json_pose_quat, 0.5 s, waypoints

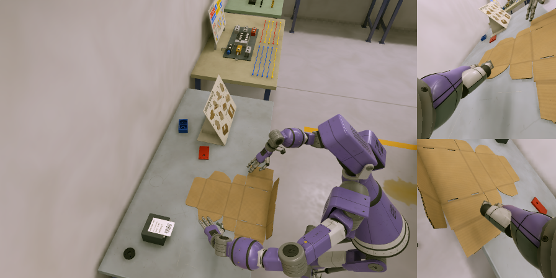R 496 -178 833, -25 -22 -94, 71 62 -34, 39, tips 56 91 68, 27 143 97, 11 147 109, -18 145 97. L 582 379 832, 9 -9 -99, -75 65 -13, 44, tips 54 -91 68, 27 -145 95, 4 -155 100, -18 -145 97. Base. Camera 327 1020 2202, 30 -64 -71, -90 -44 2
{"right": {"position": [0.496, -0.178, 0.833], "rotation": [0.069, -0.406, -0.898, 0.156], "gripper": 0.039, "thumb": [0.056, 0.091, 0.068], "index": [0.027, 0.143, 0.097], "middle": [0.011, 0.147, 0.109], "ring": [-0.018, 0.145, 0.097]}, "left": {"position": [0.582, 0.379, 0.832], "rotation": [0.024, -0.413, 0.909, -0.059], "gripper": 0.044, "thumb": [0.054, -0.091, 0.068], "index": [0.027, -0.145, 0.095], "middle": [0.004, -0.155, 0.100], "ring": [-0.018, -0.145, 0.097]}, "base": [0.000, 0.000, 0.000]}

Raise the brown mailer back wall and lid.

{"right": {"position": [0.414, -0.243, 0.834], "rotation": [0.051, -0.304, -0.939, 0.151], "gripper": 0.042, "index": [0.027, 0.144, 0.096], "middle": [0.005, 0.154, 0.101], "ring": [-0.017, 0.145, 0.097]}, "left": {"position": [0.582, 0.379, 0.833], "thumb": [0.053, -0.090, 0.067], "index": [0.027, -0.143, 0.097], "middle": [0.004, -0.155, 0.101], "ring": [-0.018, -0.144, 0.098]}}
